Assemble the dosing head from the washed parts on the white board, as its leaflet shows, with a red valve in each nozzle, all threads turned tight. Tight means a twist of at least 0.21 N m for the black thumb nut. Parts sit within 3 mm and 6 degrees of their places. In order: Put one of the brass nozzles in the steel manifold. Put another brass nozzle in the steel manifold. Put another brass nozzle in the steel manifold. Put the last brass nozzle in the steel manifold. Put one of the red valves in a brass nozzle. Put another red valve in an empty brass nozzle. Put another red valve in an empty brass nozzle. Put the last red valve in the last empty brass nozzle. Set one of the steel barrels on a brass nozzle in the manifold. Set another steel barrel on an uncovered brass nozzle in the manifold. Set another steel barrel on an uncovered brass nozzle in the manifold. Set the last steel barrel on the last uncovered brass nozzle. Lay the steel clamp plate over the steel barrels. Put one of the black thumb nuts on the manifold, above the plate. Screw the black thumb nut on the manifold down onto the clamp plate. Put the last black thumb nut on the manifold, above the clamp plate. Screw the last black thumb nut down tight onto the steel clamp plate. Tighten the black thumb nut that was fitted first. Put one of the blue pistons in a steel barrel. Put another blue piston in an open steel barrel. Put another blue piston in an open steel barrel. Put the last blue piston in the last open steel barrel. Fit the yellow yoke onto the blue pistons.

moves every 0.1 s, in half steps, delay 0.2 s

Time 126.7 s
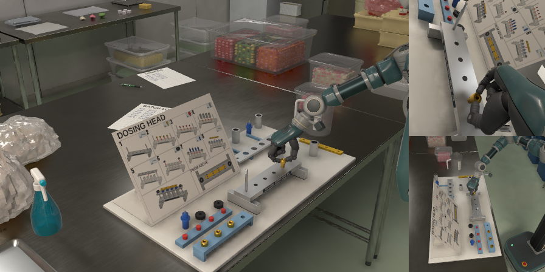C527 R561696588501600501401501487007t518531607i518561608m506545562r490543556l478542551e652604577

R501510496
R502510497
R499510497
R499508497
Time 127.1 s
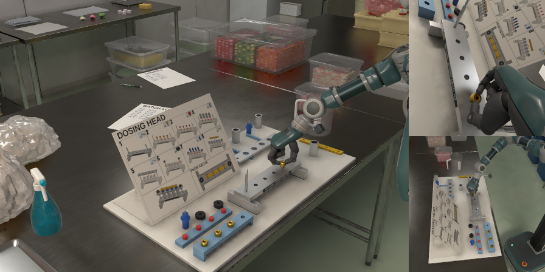C527 R561699588501600501401501487007t518531607i518561608m506545562r490543556l478542551e650604577

R501504496
hold
R501498496
hold
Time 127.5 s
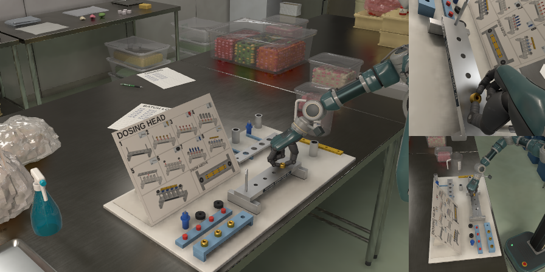C527 R561700588501600501401501487007t518531607i518561608m506545562r490543556l478542551e650605577

hold
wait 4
Rt499503499i501495498
R501500496t501500500i500499500
Rt500499500i500501500
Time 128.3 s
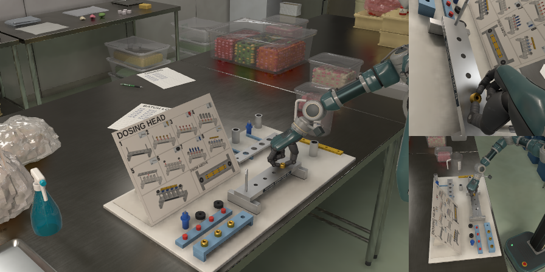C527 R561700588501600501401501487007t517531607i518561608m506545562r490543556l478542551e650605577

Rt500498500i500502500
R501498496t500497500i500502500
R501494496t500497500i500503500
R501478496t499492501i499509499m500499504r500499502l501498502
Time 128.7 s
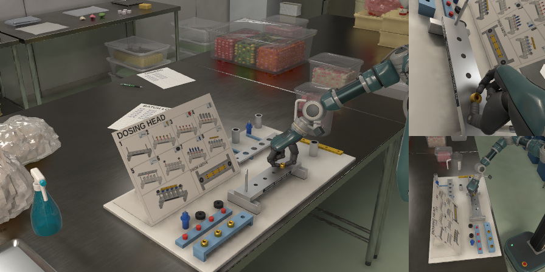C527 R561700588501600501401501487010t517529607i518563609m506545562r490543556l478542551e649605577

R500462493t498488501i498513499m500498507r500498506l500499503
R498458479m500499508r500499505l501498505
R495468458t499495499m500500507r500499503l500500504
R490480427500502500500m500500505r500500502
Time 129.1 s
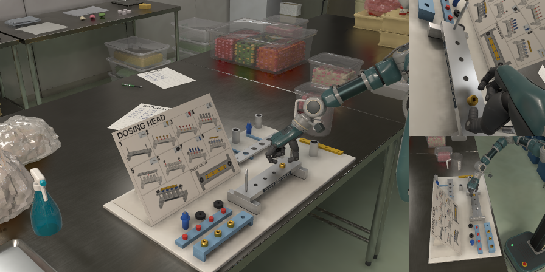C527 R561696588501600501401501487025t516519608i517574608m506543568r490541560l478540554e651604577

R488490404r500500502l500500502
R486496390500502500500r500500502e489498505
R485502385500504500500m500500501r500500502
R476502386r500500502l501500501
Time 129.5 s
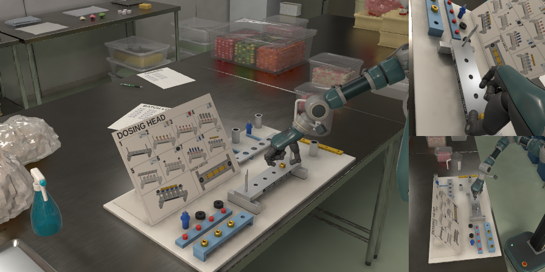C527 R559692573501600501401501488029t516516607i516577608m506543574r490541563l478540557e653603576

R472504389500504500500r500500502
R461504395500504500500
R450504400500504500500l500499501
R438504406500504500500
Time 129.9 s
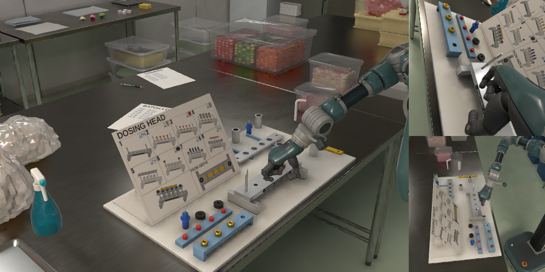C527 R553693550501600501400501490029t516516607i516577608m506543574r490541565l479540559e647605578

R430504415500504500500
R420504423e396536492
R415504429500502500500e392532484
R410504433502504501500e392530477
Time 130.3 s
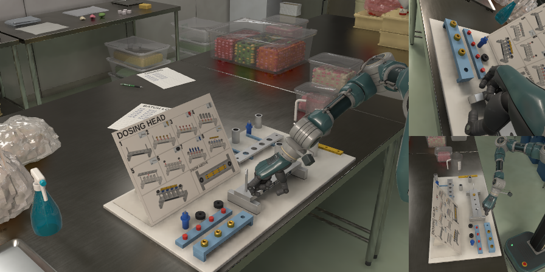C527 R540694532501600501400501493029t516516607i516577608m506543574r490541566l478539559e630614578

R409506437
R418508443
R433512453500502500500
R457518468
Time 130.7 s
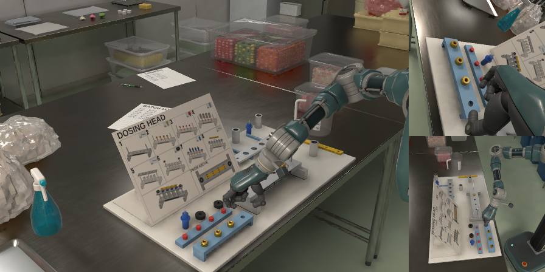C527 R521696519501600501400501495029t516516607i516577608m506543574r490541566l478539560e607620573

R480522484
R495516494
hold
hold
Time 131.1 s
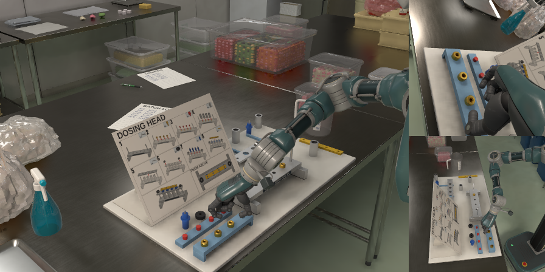C527 R513699514502600501400502496029t516516607i516577608m506543574r490541566l478539560e597625568

hold
R501506496t501505500i501495500
R501516496
R502522497i501495500
R502522497t500503500i500495500
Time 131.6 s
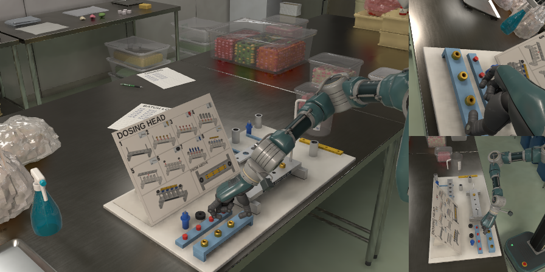C527 R513700514501600501400501496028t516517607i516576608m506543574r490541566l478539560e596626568

R501516498i500495500
R501512498i500495500
R501506498t501502500i501495500
Rt501504500i501495500
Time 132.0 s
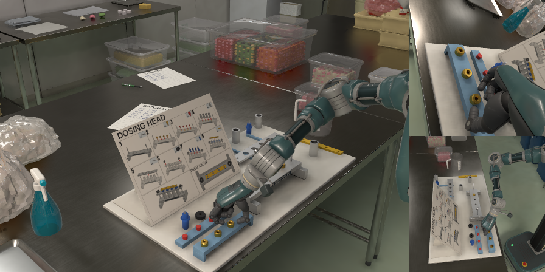C527 R513704514501600501400501495019t516522607i517569608m506543574r490541566l478539560e596628567

Ri501495500
Rt500504500i500495500
Rt500504500i500495500
Rt500504500i500495500
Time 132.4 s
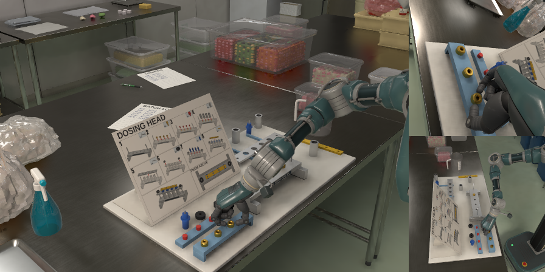C527 R513705514501600501400501495012t517526607i518563608m506543574r490541566l478539560e596629566

Rt500500499i500498499
Rt501503498i501496497m500500498r500500499l501500499
Rt501506497i502493496m500500497r500500497l501500497
R501496498t501507497i502493496m500500497
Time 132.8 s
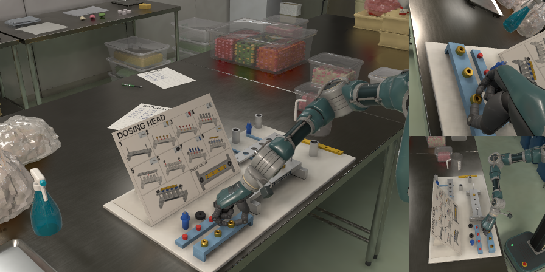C527 R513705514501600501400501495009t517528607i518560609m506543574r490541566l478539559e596629566

R501480498m500500497r500500497e498484506
R501464498m500500497r500500497l501501497e498474511
R502448497i501492495m500500497
R506440499m500500497r500500497
